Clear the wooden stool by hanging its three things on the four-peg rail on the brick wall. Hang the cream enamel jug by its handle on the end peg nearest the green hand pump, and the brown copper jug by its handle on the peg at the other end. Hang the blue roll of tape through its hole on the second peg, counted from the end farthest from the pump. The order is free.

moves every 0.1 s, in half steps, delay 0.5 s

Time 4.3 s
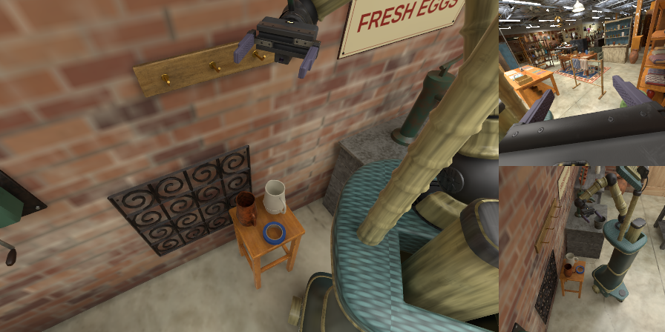C548 R504550353462507408408492538110e585508370

hold
R500504500
R500518500e500518500
R500534500e500536498
R500546500e500546500
R500552500e498546504
R502548498e500544504
R500544498e500542502
R500538500e500540498
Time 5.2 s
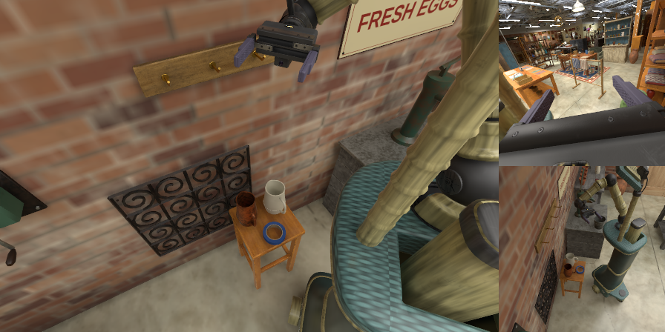C548 R504553353462507408408492538110e585509371

R500536500e500540498
R500530500e501538494
R500516500e501524494
hold
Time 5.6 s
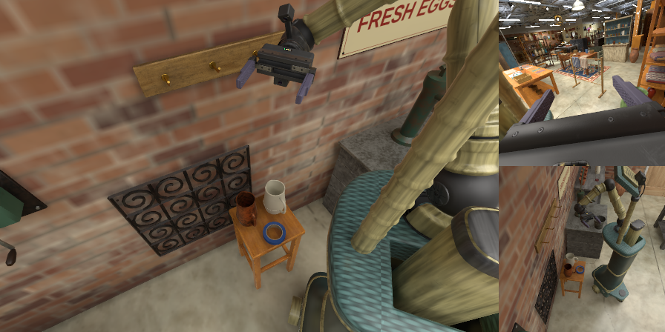C548 R504564353462507408408492538110e584519371

hold
hold
hold
R501520508502502498500
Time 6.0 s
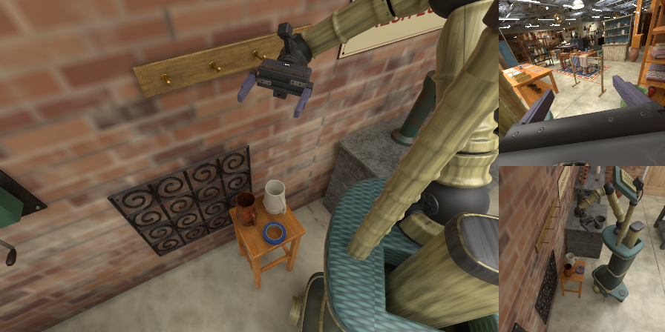C548 R504571353461507408408492538110e584528371

R502542516504506496500
R503568528505512493500
R502588538507516491500
R502600542509516491500
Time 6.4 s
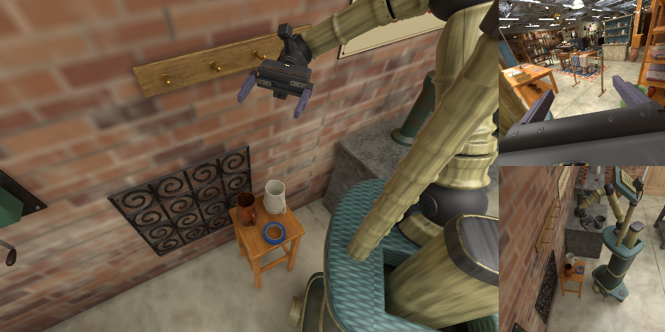C548 R504571353462507408408492538110e585529370

R503604544509516491500
R505606544509516489500
R505604544509516489500
R505604544509518489500
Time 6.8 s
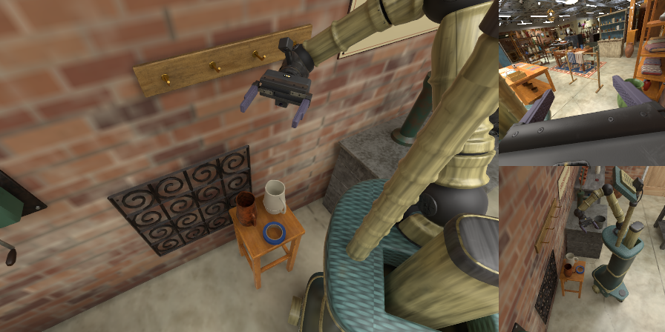C548 R505582358456511411410494543110e584531373

R503604544509518489500
R505604544509516489500
R507604544509518489500
R506604542509518487500
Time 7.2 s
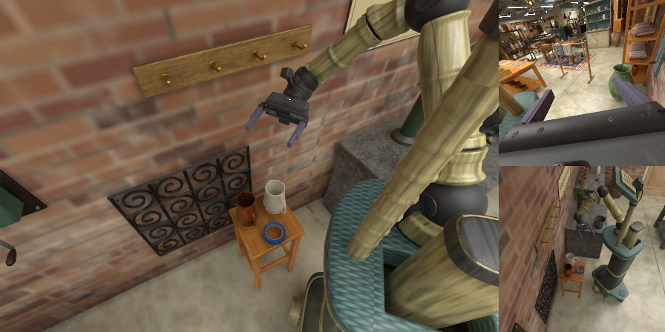C548 R506605367447520418416498554110e584538383

R508604541509518487500e489546533
R510604541509520487500
R510606543509520485490
R512606543509520485500
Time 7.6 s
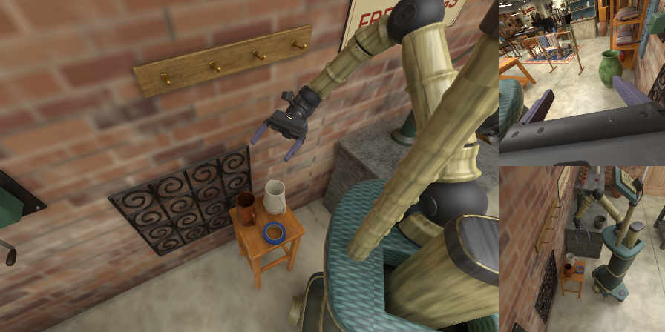C548 R507628377439529426423500564110e583547393

R514602541509522485487
R516604539508522483500
R518604540506522483490
R518604540506524481500e499558526
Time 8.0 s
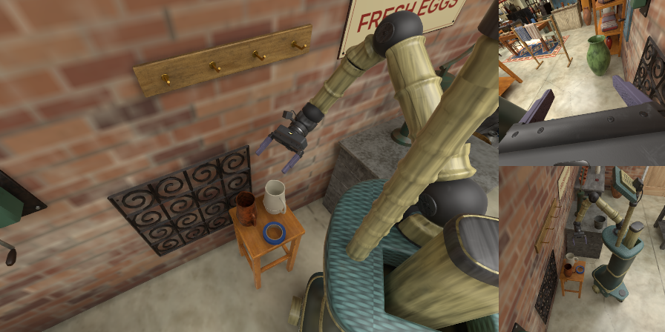C548 R509651386432539437433503574110e581558401

R520606540508524481490e500560524
R522606538508524481500e506566523
R524604538506526481489e508568521
R524604540506526481500
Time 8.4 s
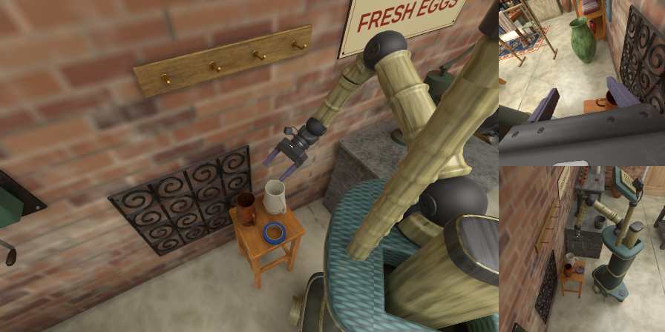C548 R512674395429550451446507584081e582571409

R524604538506524481491
R522598536506524481500
R522590534506522483497
R517570526505516487500
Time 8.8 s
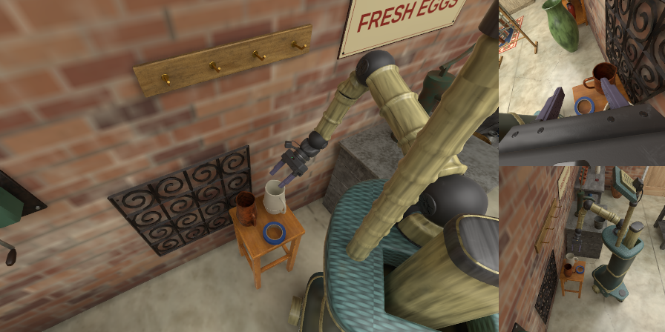C548 R517697403429562466463509593061e583585415

R512546517503512492500
R505522510
R502506504502502498500
hold
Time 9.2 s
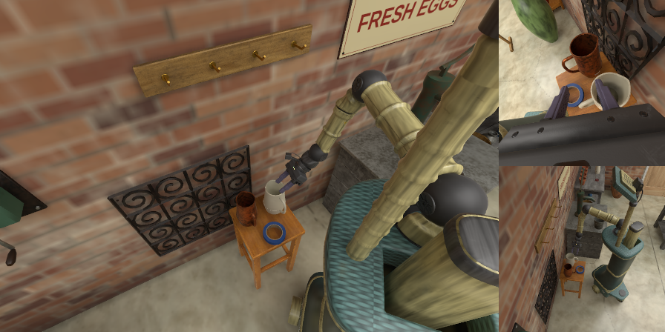C548 R522719411434572481482509598046e585601418

hold
hold
hold
R495516494e490516499
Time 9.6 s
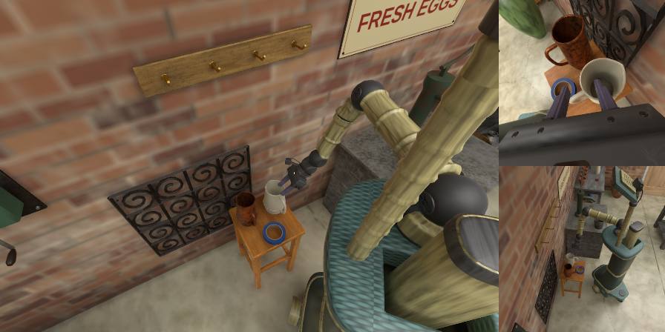C548 R524728415436576487489508599046e587610419

R489532491e482528498
R483538492
R479536494
R479534494
R479534494
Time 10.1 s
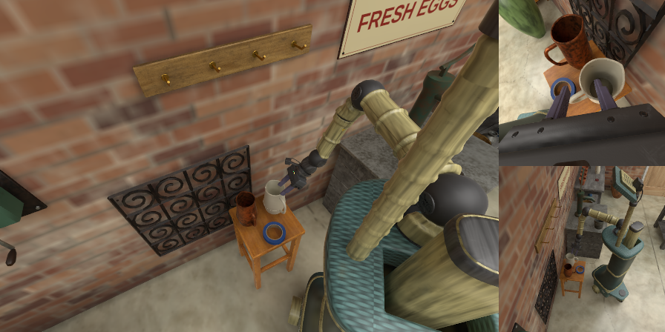C548 R524728415437576488490508599046e587609419

R481530494
R483526496
R492514499
hold
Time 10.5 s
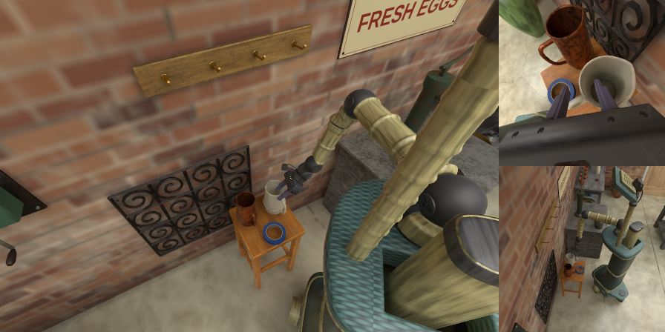C548 R520736413437576487489508599046e583617419

R500500500
R500500500500500500460
R500500500500500500460
R500498500500500500465
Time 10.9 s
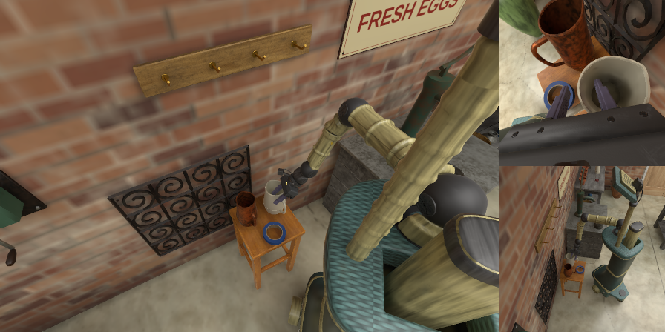C548 R516743412437576487489508599046e580624418

hold
hold
hold
hold
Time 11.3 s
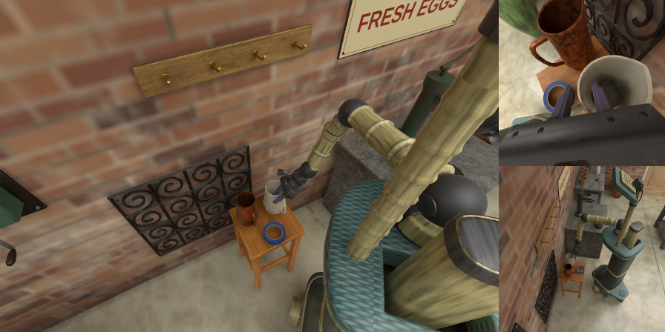C548 R516743412437576487490508599024e580625418

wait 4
R500498500500500500500
hold
hold
R500476500
R500450500
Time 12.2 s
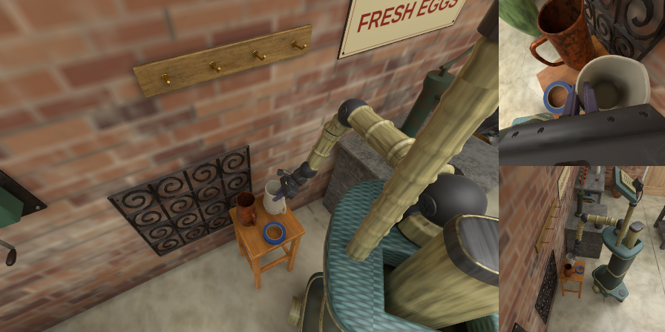C548 R516743412437576487490508599009e580624418

R502422502498502500500
R504404504494508503500
R509412507488518503500
R515434509482526504500
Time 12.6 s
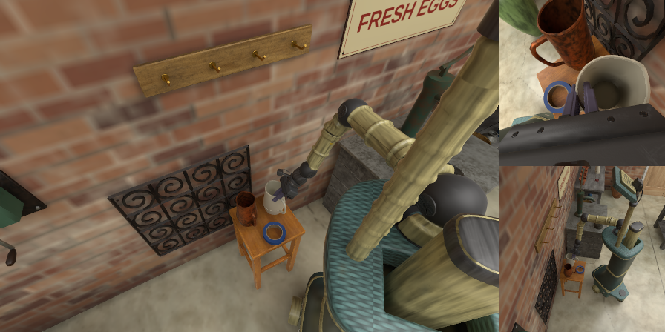C548 R516743412437577487489508599009e579624417

R515450509478530504500
R515456509478530502500
R515456510478530502500
R515458510478532504500
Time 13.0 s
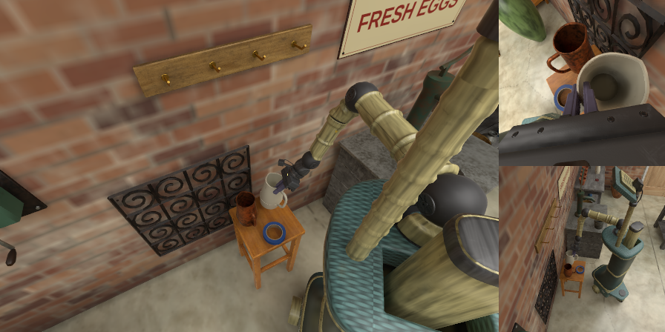C548 R517726412436576487494511599008e583611419

R517458510478532504500e534476498
R517458510478530504500e530470497
R517454512480530502500e532468495
R518450514480532502500
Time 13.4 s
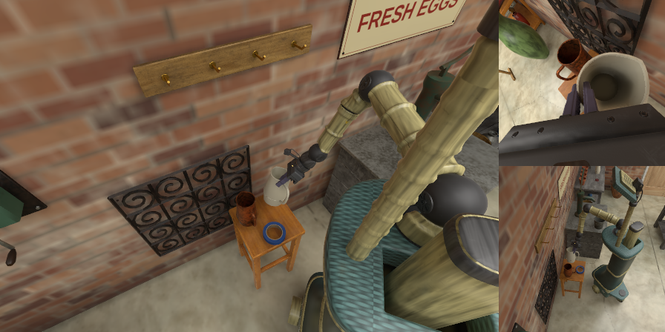C548 R520715414432573490516528595008e591602419

R518442518480532502500
R520436520480532502500
R523426524482532500500
R523418530484534498500
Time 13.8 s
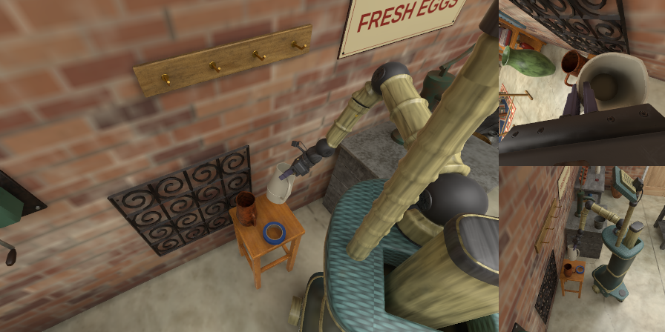C548 R524706416428570494536544582008e599596419

R524408534484534498500
R526400538486532497500
R528396541490530497500
R526396540491528495500
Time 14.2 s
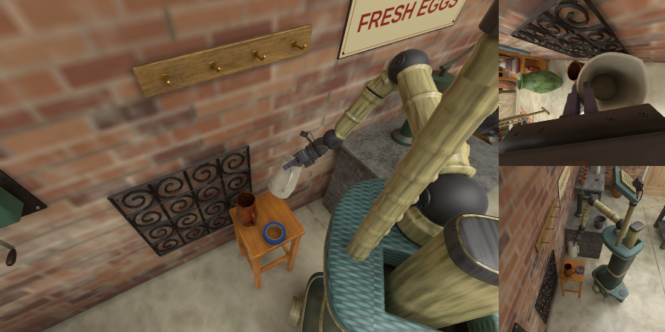C548 R528693420427569502554555563008e607586416

R522396542493526495500
R523398544495524494500
R525398544495522494500
R522396542497520494500
